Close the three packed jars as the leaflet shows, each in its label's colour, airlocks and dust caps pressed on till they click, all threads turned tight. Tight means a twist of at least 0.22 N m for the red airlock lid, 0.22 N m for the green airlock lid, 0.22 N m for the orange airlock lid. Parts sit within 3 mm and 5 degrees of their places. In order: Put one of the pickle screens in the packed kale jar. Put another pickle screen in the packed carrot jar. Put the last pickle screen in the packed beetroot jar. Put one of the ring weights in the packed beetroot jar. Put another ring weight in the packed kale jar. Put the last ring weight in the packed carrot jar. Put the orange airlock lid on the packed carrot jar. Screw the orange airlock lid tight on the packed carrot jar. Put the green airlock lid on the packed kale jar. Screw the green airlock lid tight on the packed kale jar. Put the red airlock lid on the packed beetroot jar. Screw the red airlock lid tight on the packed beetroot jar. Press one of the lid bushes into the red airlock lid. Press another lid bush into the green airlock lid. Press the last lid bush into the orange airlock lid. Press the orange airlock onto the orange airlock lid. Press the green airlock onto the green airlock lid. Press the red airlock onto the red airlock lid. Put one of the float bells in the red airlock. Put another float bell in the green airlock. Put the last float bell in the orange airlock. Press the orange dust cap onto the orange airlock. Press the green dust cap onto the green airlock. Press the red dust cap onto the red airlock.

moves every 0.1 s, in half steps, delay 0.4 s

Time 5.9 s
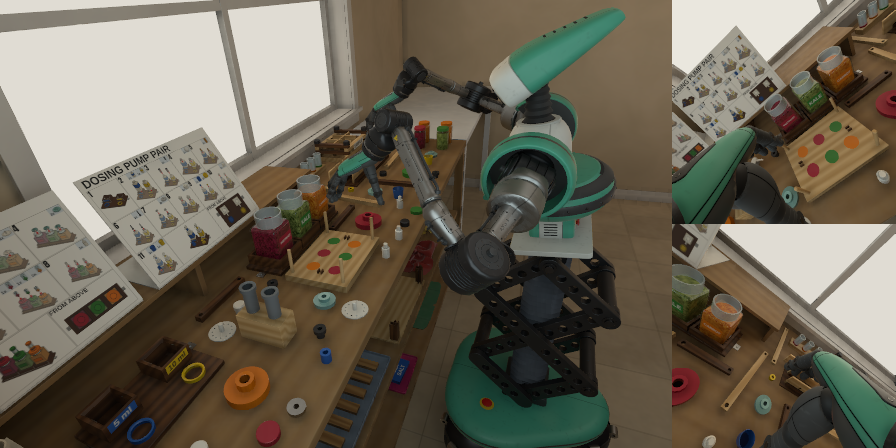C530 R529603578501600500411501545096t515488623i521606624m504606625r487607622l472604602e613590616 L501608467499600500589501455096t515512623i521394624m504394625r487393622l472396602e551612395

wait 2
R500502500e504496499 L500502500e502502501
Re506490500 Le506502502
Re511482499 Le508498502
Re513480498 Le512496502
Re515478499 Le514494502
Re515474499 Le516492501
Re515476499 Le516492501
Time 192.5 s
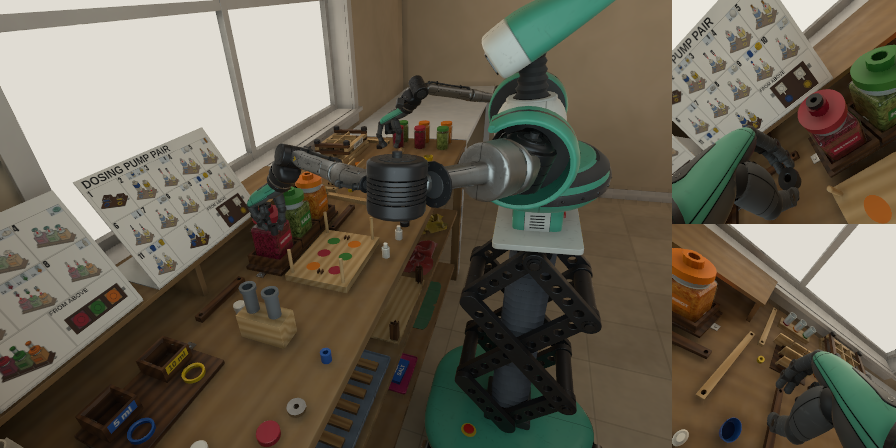C530 R534619594500600499416501554032t516523625i523570626m506570626r490540566l478539560e636591599 L446621471500600500592500461022t515475625i524438626m507437626r491459557l479459552e517568391

L493488607500500500500
L485494606499500502500
L479496605
L476498595e496504604
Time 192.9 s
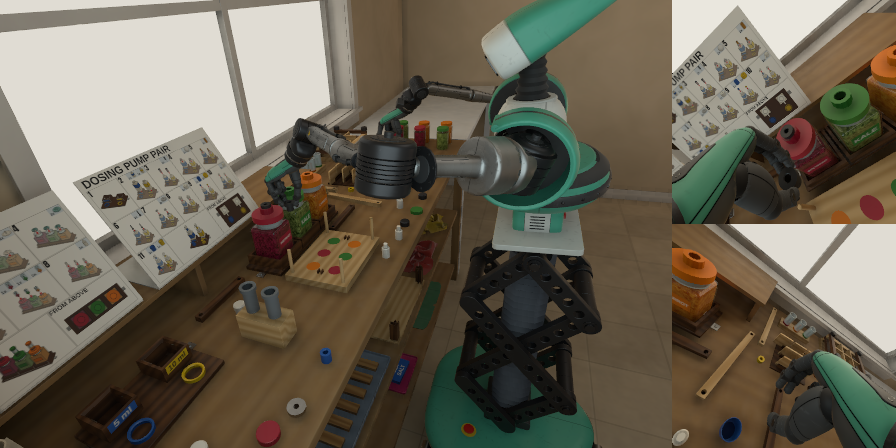C530 R534619594500600500416501554032t516523625i523570626m506570626r490540566l478539560e636592600 L454615490500600500592500461022t515475625i524438626m507437626r490458556l478458551e513563402

L475498582e503504594
L478496567
L484502549
L489500526
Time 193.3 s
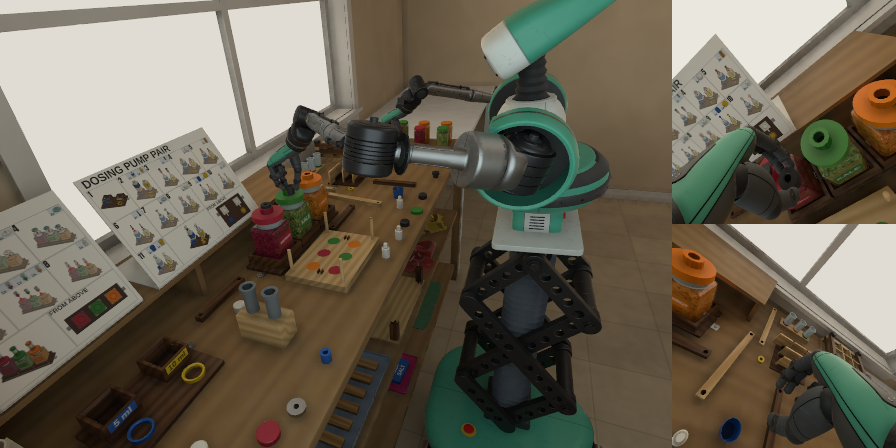C530 R534619594500600500416500554032t516523625i523570626m506570626r490540566l478539560e636592600 L452613512500600499592499461022t515475625i524438626m507437626r490457556l478458551e509562424

hold
hold
L499498497
hold
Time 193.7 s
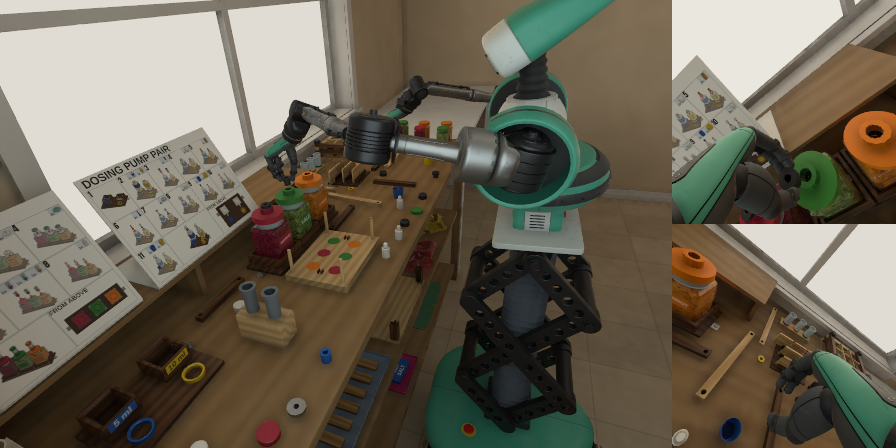C530 R534619594500600499416501554032t516523625i523570626m506570626r490540566l478539560e636591599 L448613527501600499592499461022t515475625i524438626m507437626r490457556l478458551e510564442

L499502502502500501500
L501512504504500499500
L501522504507500498500
L501522504
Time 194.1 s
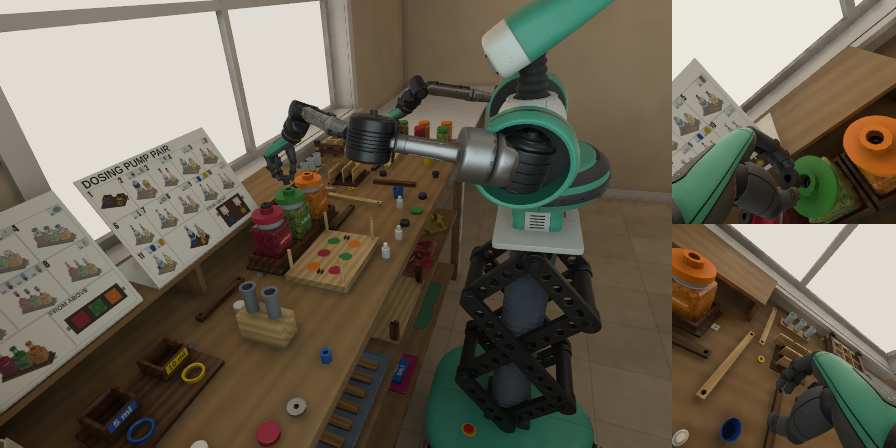C530 R534619594500600499416501554032t516523625i523570626m506570626r490540566l478539560e636591599 L447613528500600499592500461022t515475625i524438626m507437626r490457556l478458551e510564443

L499520502
L500516500502500501500
L500514500
L500514500
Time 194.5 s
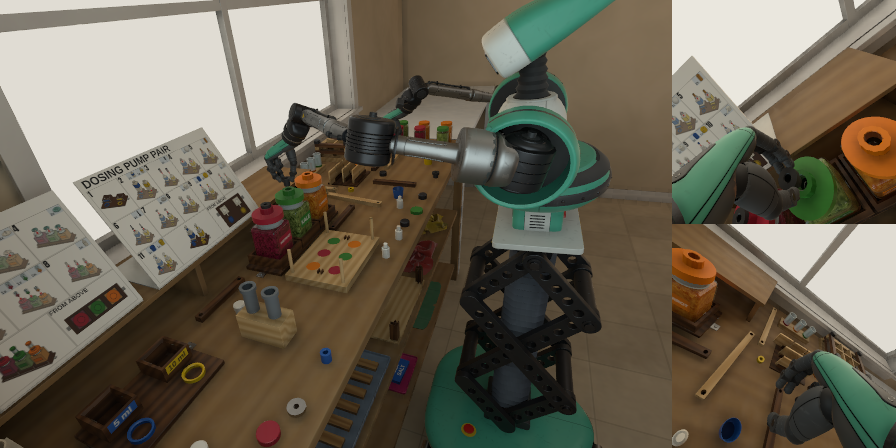C530 R534619594500600499416501554032t516523625i523570626m506570626r490540566l478539560e636591599 L447616529501600502592500461022t515475625i524438626m507437626r490457556l478458551e510566442

L500518500
L500512500
L500504500
hold
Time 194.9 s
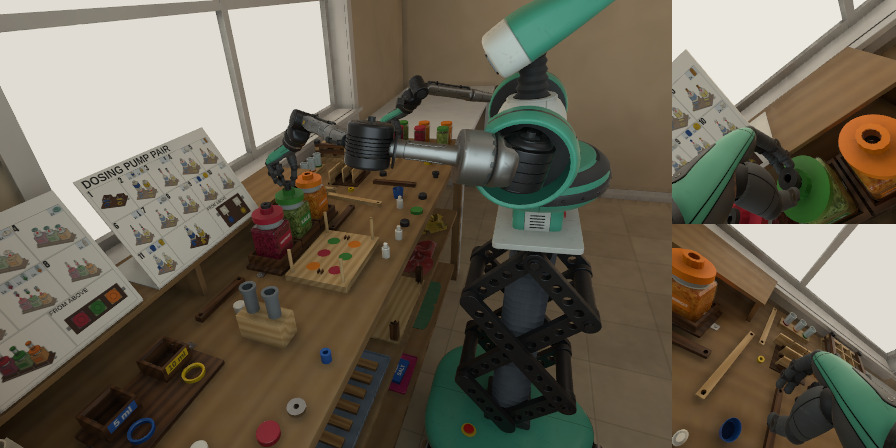C530 R534619594500600499416500554032t516523625i523570626m506570626r490540566l478539560e636591599 L447619529500600504592501461022t515475625i524438626m507437625r490457556l478458551e509567442

hold
Lt500489498i499506498m500504499
L497502501t500496499i500502499m500501499
Lt500501500i500499500m500499500
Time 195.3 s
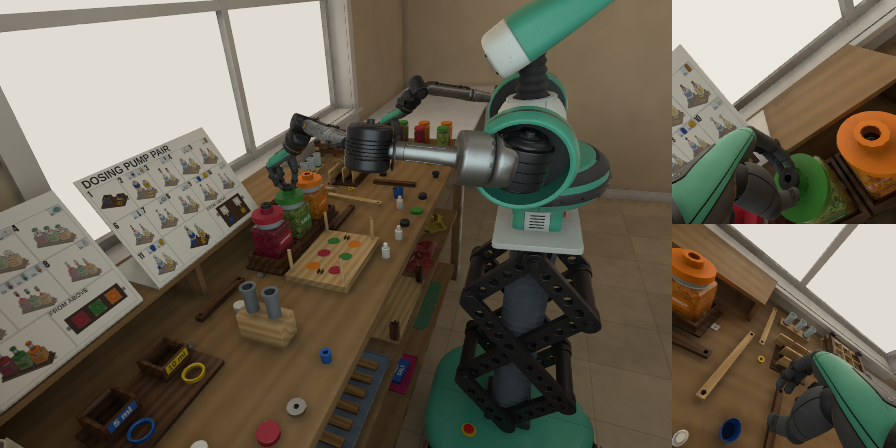C530 R534619594500600499416501554032t516523625i523570626m506570626r490540566l478539560e636591599 L447621529501600504592501461022t515475625i524438626m507437625r490457556l478458551e509568442

Lt500501500i500498500m500498500
Lt500501499i500497500m500497500
Lt500501500i500497500m500496501
Lt500504500i500493500m500492501r500501501l500501501
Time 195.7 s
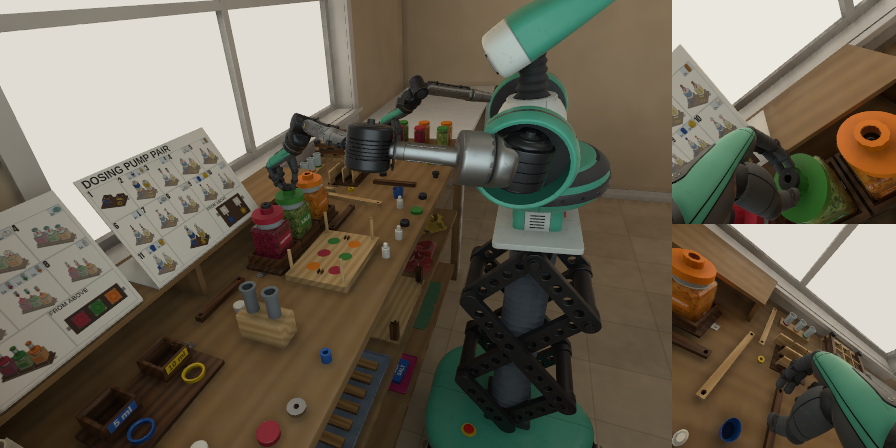C530 R534619594500600499416501554032t516523625i523570626m506570626r490540566l478539560e636591599 L447621529501600504592501461023t515476625i524438626m507438625r490457556l478458551e509569442

Lt500506500i500490500m500491500r500501502l500500503
Lm500494500r500502506l501502505
Lt500501500i500496500r500501504l500501503
R504500501t499499500i500502500m500501500 L500496500t500497500i500500499r500503504l501502505
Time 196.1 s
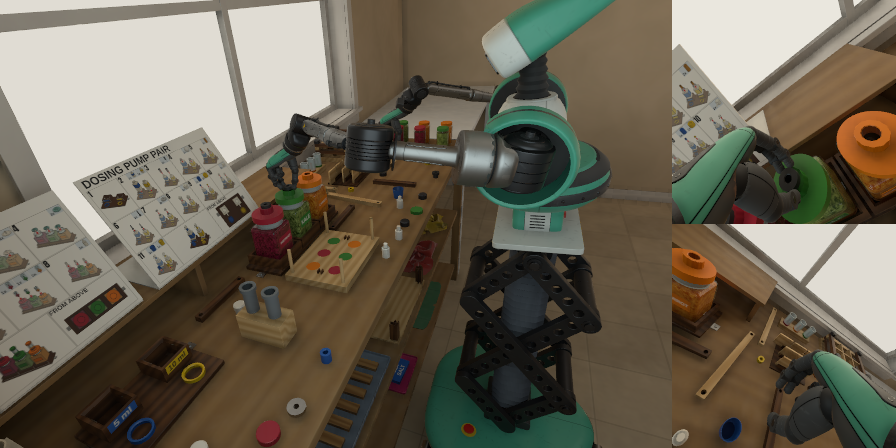C530 R534619594500600499416501554032t516523625i523570626m506570626r490540566l478539560e636591599 L447621529501600504592501461028t515478625i524435626m507435625r490457556l478458551e509569442

R520502515t499493500i500507500m500507500 L501480498r500502503
R539506527500498500500t499490500i500511500m500510500 L503464490r500501503l501501503
R555508537500494500500e580364480 L511462466l500500502e498470461
R564508542500494500500t500495499e579350463 L520472439498500499500r500499501e495472431
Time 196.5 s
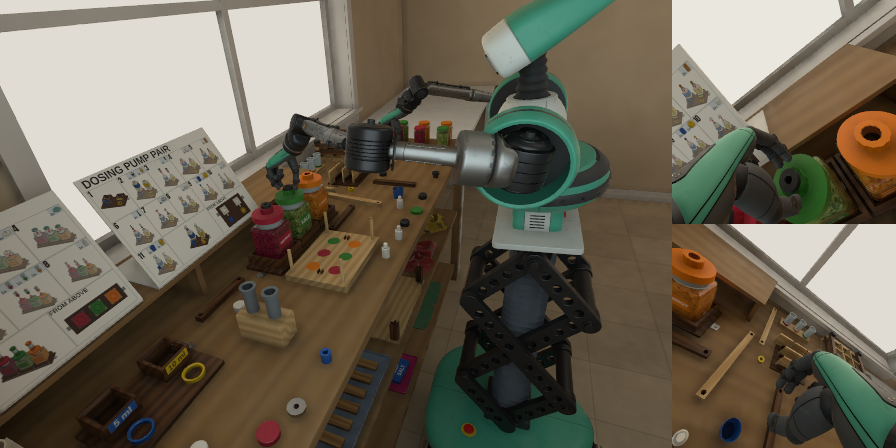C530 R534619594500600499416501554032t516523625i523570626m506570626r490540566l478539560e636591599 L447621529501600504592501461042t515483625i524426626m507427626r490459561l478460555e509569442

R574508549500494500500e570366447 L525484416r500499501e496480408
R583510554500492500500 L528494400r500499501e501490393
R589512562500492500500 L529500392498500499500r500499502e510492385
R590516565499492502500 L532506388r500500501e518496386
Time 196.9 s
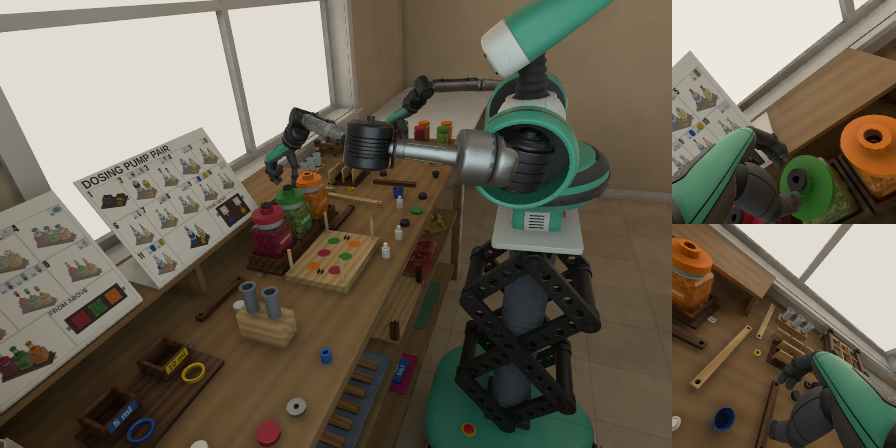C530 R541621599501600500415501553049t515515625i523579626m506579626r490540566l478539560e647575598 L447616527500600504592501461038t515480625i524427625m507427626r490461564l479461559e509565439

R589526562500492500500 L533508391
R586536559500492500500 L531506390496502499500
R576556552500490500500 L532512388
R565572546500492500500 L532510388
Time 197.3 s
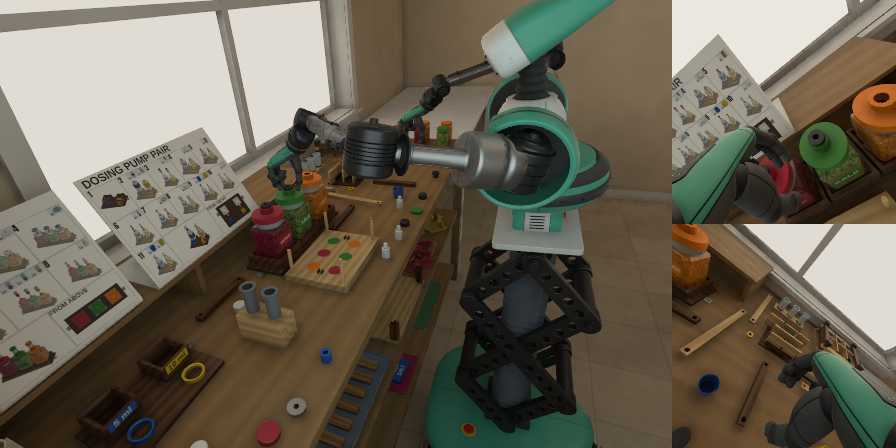C530 R557623610501600500412500548052t515513624i523581626m506581626r490540566l478539560e660552586 L453614507500600503592502461038t515480625i524427625m507427626r490460565l478461560e509562417

R548582534501494498500 L529510390
R532584523501494498500 L529508390497500497500
R517576512 L530508394
R507562504 L528508402
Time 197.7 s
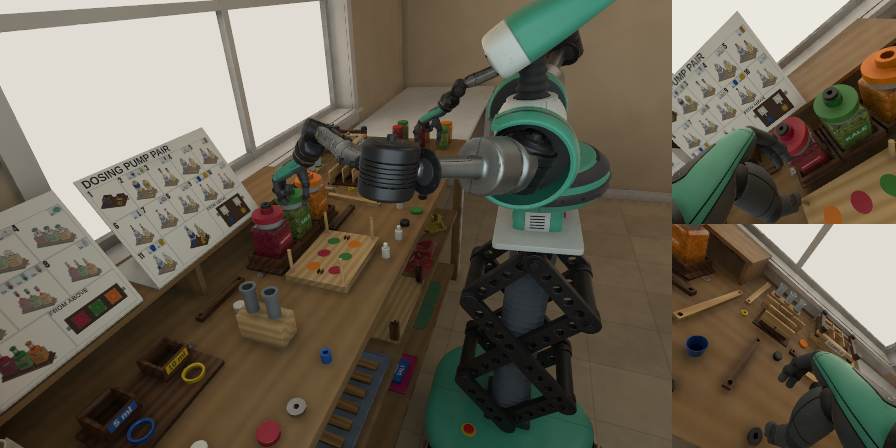C530 R575631622499600500410499543053t515513624i523581626m506581626r490540566l478539560e668550579 L459616484499600501592501460038t515480625i524427625m507427626r490460566l479461560e516564395

R504542501 L523508417
L517506434
R500504500 L512504458
L506502481
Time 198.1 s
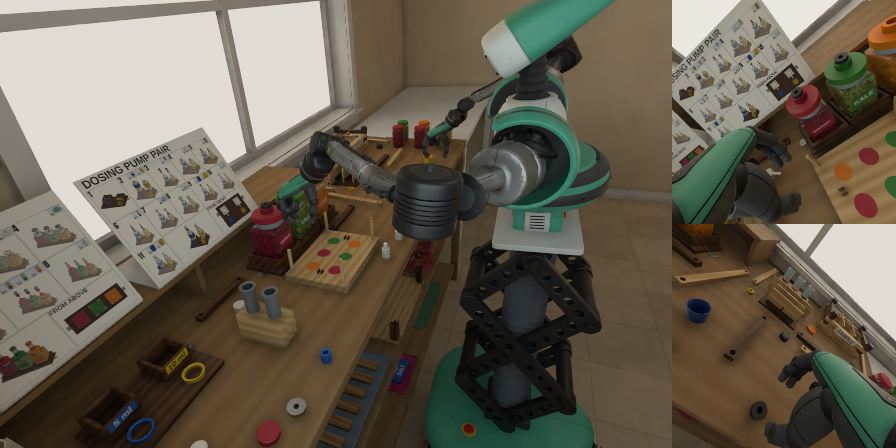C530 R582648628500600499408500539053t515513624i523581626m506581626r490540566l478539560e667556583 L466617462500600500592500460038t515480625i524427625m507427626r490460566l479461560e528570376

L501500496500500500500
hold
hold
R499512502t500505501i500495500m500494500
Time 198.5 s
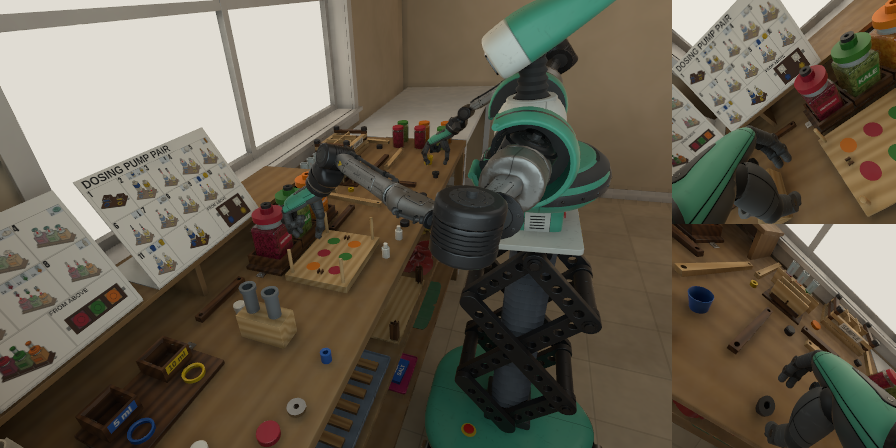C530 R583653628500600500408500539053t515513624i523581626m506581626r490540566l478539560e666558585 L470619448500600500592500460038t515480625i524427625m507427626r490460566l479461560e539575366

R499528502
R499540502t500505500i500495500m500494499
R499542504t500505500i500495500m500494500
R499538502t500504500i500494500m500494500
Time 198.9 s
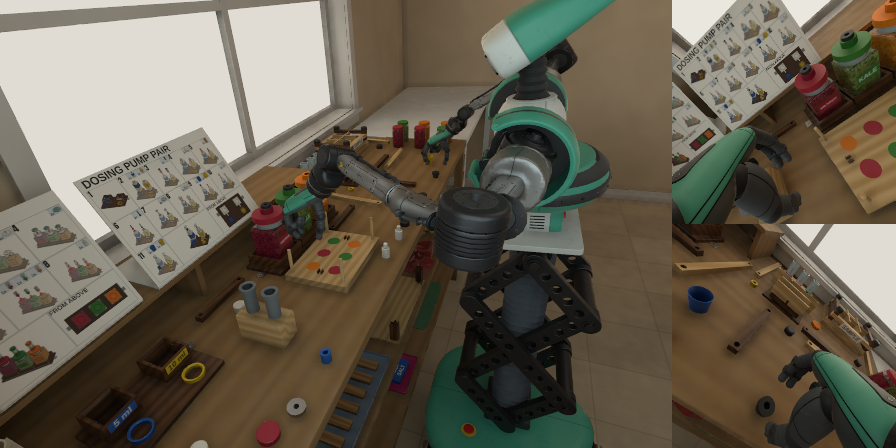C530 R582653628500600500408500539053t515513624i523581626m506581626r490540566l478539560e666558585 L470619447500600500592500460038t515480625i524427625m507427626r490460566l479461560e539576366

R500526500t500504500i500494500m500495500
R501512498t500505500i500494500m500494500
R500504500t500505500i500494500m500494500
Rt500505500i500494500m500494500
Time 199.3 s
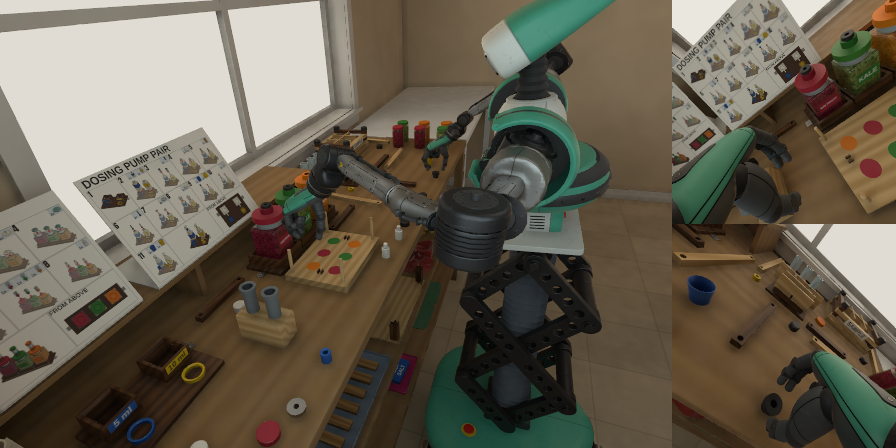C530 R582661628500600500408500539040t515519625i523575626m506573625r490540566l478539560e663561587 L470619447500600500592500460038t515480625i524427625m507427626r490460566l479461560e539576366

Rt500502500i500494500m500494500
Rt500500499i500494499m500499499
Rt500505499i500498499m500498499
Rt501511498i500498499m500497498r500500499l501500499
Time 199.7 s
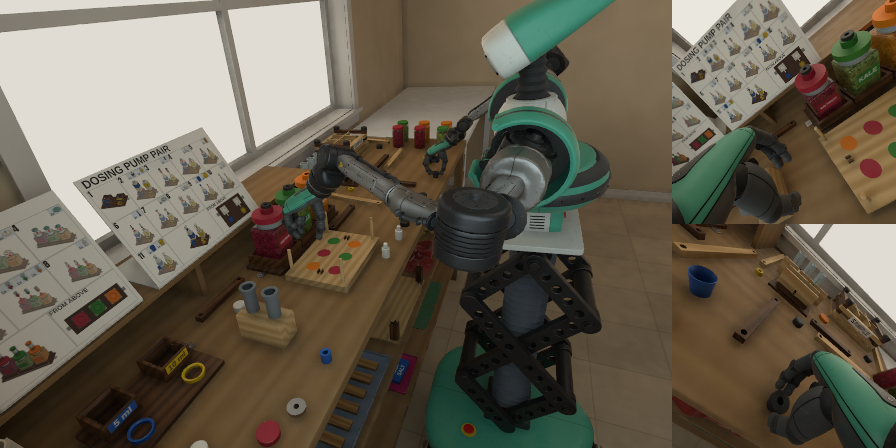C530 R582664628500600500408500539028t515524625i523567626m506566626r490540566l478539560e662562589 L470619447500600500592500460038t515480625i524427625m507427626r490460566l479461560e539575366

Rt501515497i500497499m500495498r500500497l501500497
R500496500t501511498
R500478500i499496499r500500497
R500454500r500500497l501500498
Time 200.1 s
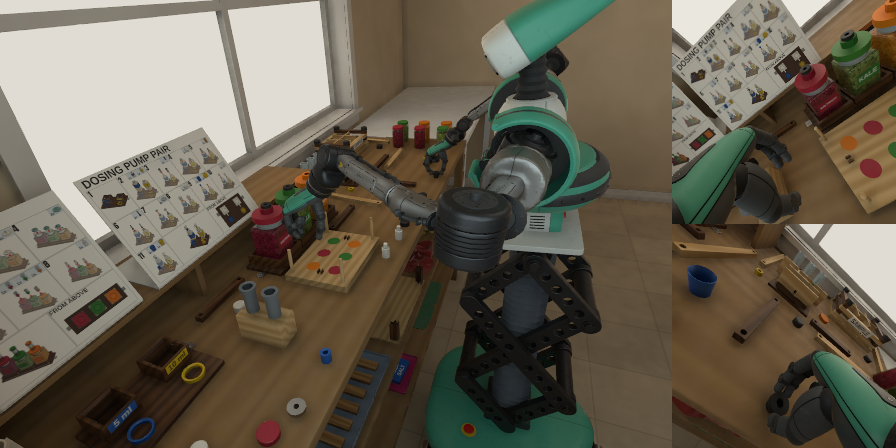C530 R582664628500600500408500539025t515523625i524562625m506564626r490540566l478539560e662562589 L470619447500600500592500460038t515480625i524427625m507427626r490460566l479461560e539576366

R501428498t501510498l501500498
R499408497i499495499m499494498r500500497l500500498
R490394493t501511498r500500497l500500498
R481392488t501512497i499494498m499493497l500500498
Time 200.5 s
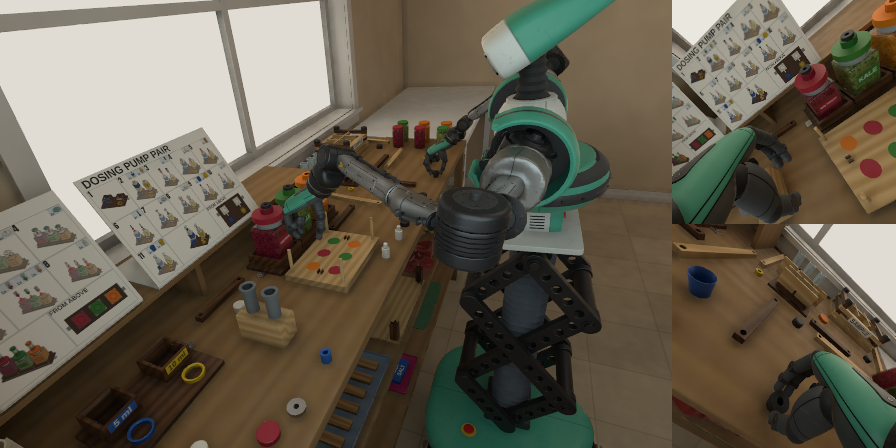C530 R582663629500600500408500539023t515526625i524564625m507564626r490540563l479539557e662562588 L470619447500600500592500460038t515480625i524427625m507427626r490460566l479461560e539576366

R463398478t501513497r500501498l500501498
R445410470m500493498r500501498l500501498
R427430460
R415448451500500500500r499501499l500501499
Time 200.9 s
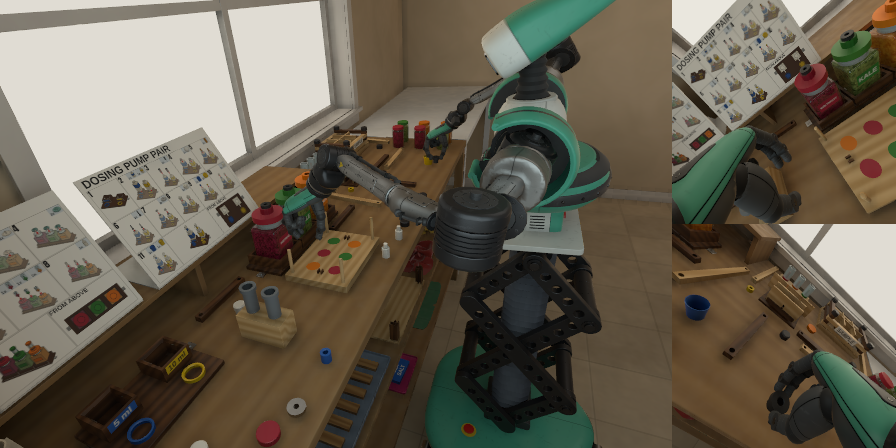C530 R581645628500600500408500539023t515526625i524563626m506564626r490540560l479540554e668555582 L470619447500600500592500460038t515480625i524427625m507427626r490460566l479461560e539575366

R406468446
R402480445
R401490443r500502499l500501499
R401492443
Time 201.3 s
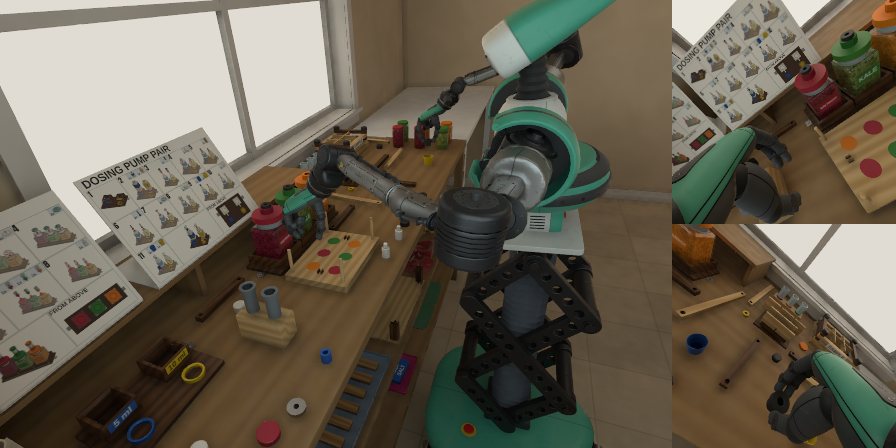C530 R571626622500600500408500539023t515526625i524563625m506564626r490541557l479541552e667551581 L470619447500600500592500460038t515480625i524427625m507427626r490460566l479461560e539575366

R402492445
R405492448e399672545
R407494449e381666523
R403492443e367628503
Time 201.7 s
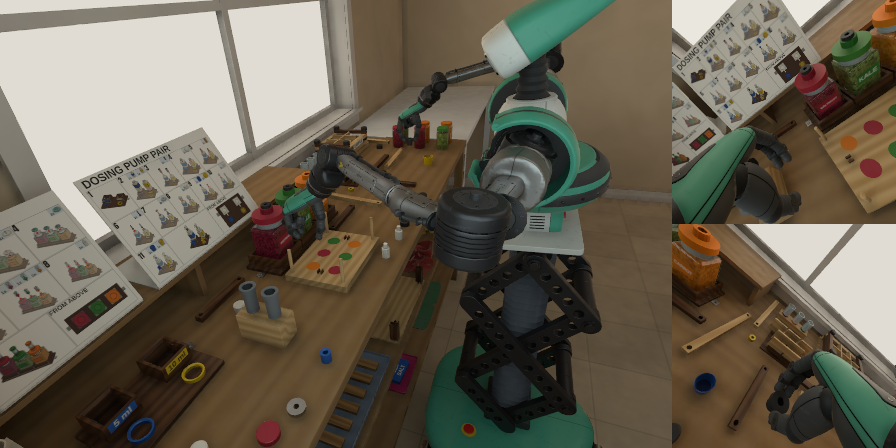C530 R551621610501600500408501539023t515526625i524563625m506564626r490542556l478542551e657558590 L470619447500600500592500460038t515480625i524427625m507427626r490460566l479461560e539575366

R400494440e365586490
R398492438502500501500
R400492438
R401492441
